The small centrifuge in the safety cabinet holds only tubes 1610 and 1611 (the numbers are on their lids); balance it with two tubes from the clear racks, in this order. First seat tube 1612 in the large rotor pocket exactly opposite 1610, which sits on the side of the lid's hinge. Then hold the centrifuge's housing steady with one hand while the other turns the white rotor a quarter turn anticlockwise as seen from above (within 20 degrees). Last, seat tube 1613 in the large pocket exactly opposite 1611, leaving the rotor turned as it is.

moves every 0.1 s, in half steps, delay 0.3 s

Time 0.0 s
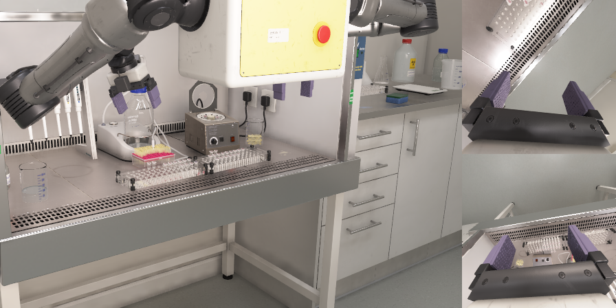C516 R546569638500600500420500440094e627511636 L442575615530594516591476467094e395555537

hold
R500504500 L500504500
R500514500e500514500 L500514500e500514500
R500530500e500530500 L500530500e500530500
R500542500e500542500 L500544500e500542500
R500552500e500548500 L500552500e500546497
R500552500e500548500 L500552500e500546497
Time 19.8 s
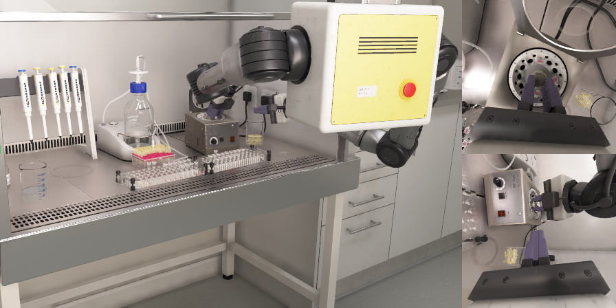C516 R525596726412517543485401508000e631609660 L488606742465585539572499569017e486561645

hold
hold
hold
R498502501 L500498500500500500497
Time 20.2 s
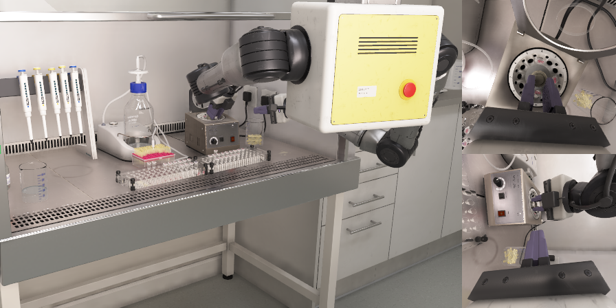C516 R525596726412517543485402508000e631609660 L488606742465585539572499569017e486561645

R487504510 L499486498500504500500
R471508519 L496472498504508502500
R459512525 L489474498508516504500
R453514527 L485486496510526507497
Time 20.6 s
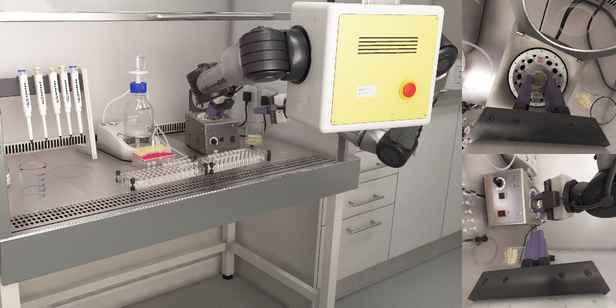C516 R525597726412517543485402508000e631609660 L488605742465585539572499569025e486561645

R451516529 L482496493512532506500
R454516529 L482498493513532508497
R459516525 L481496494513532508500
R467516522 L484496495513532508497
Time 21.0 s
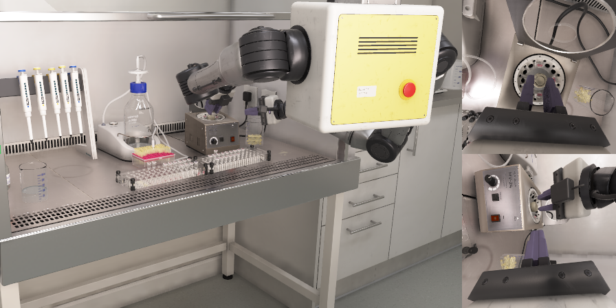C516 R516599731411517543485401508000e624606664 L486601741468581548581498558019e479561641

R476518515 L484498495513532508500
R482516509 L484498495513532508497
R491510504 L484496495513532508500
L484498495515532506497
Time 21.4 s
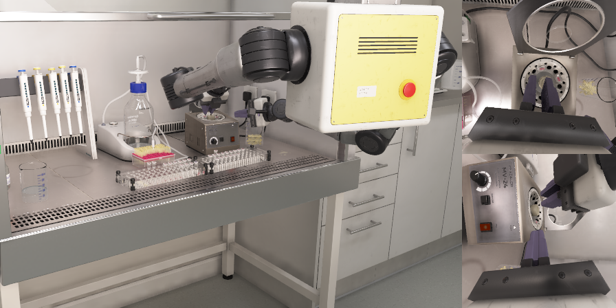C516 R508603736412517543485401508000e616601668 L482600740476574562593498537013e468564634

L489504496515530506500
L494512499512528506497
L500512500509522506500
L498510501505514504500
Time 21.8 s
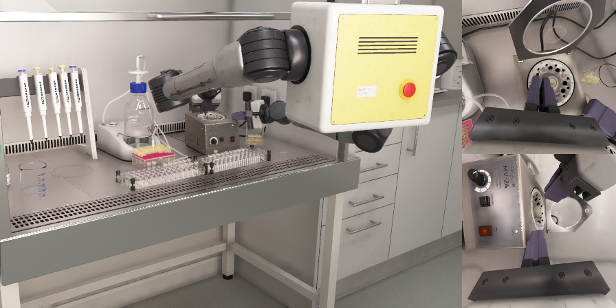C516 R506604737412517543485401508000e613600669 L478600739488566574599501515005e460565628

L501506502504508502500
hold
hold
hold
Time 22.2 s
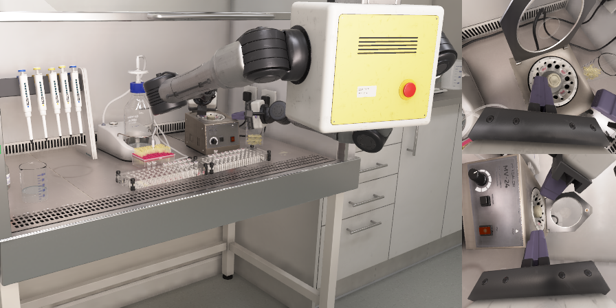C516 R506604737412517543485401508000e614600669 L478602739497562578600504501000e458566624

R500502500
R500506500
R500508500
R498508501
R498508501
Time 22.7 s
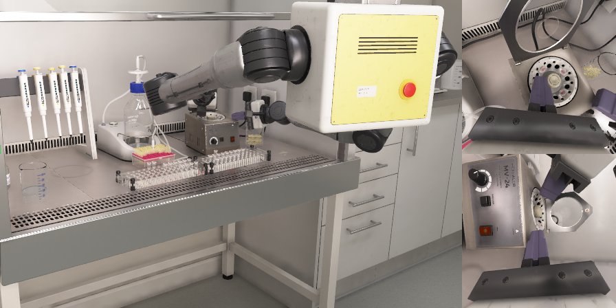C516 R506605737412517543485401508000e614600669 L478602739497561579600504500000e458566624

R498510501
hold
hold
hold
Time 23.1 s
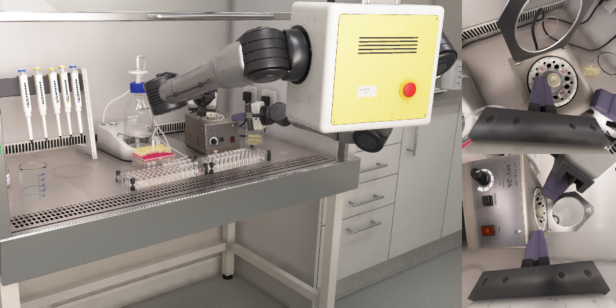C516 R506606737411517543485401507000e614600669 L478602739497561579600504500000e458566624

L499508498
L500512497498500501500
hold
L500502497
R498508501 L504504495499498498500
L508504491496496498500
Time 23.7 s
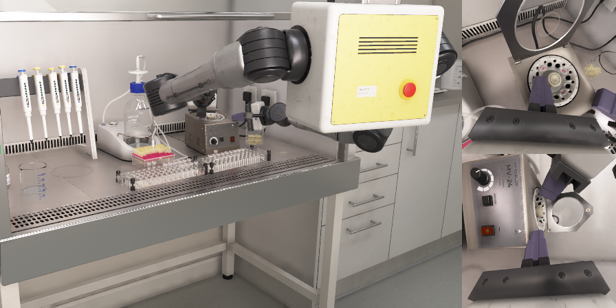C516 R506606737411516543485401507000e614600669 L478603739497561579600504500000e458567624

L512506489494494499500
L516508488494492499500
L519508489494490499500
L523508491494490499500
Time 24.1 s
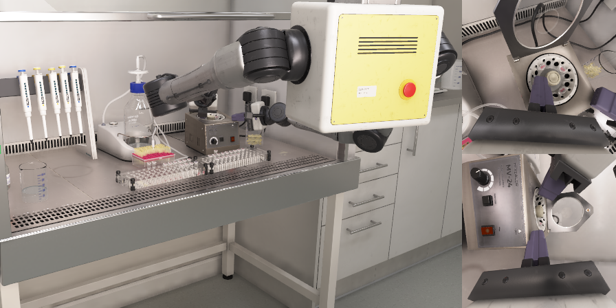C516 R506606737411516543485401507000e614600669 L479603738496562578600504502000e458567624

L525508494494490499500
L526508498493490498500
L526506501493490498500
L526506505493490498500
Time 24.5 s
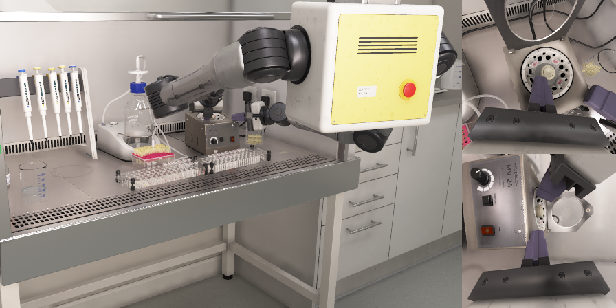C516 R506606737411516543485401507000e614600669 L483604735491565575600504508000e459569624

L524506509494490499500
L523506511494490499500
L518506511494492499500
L517506512493492498500
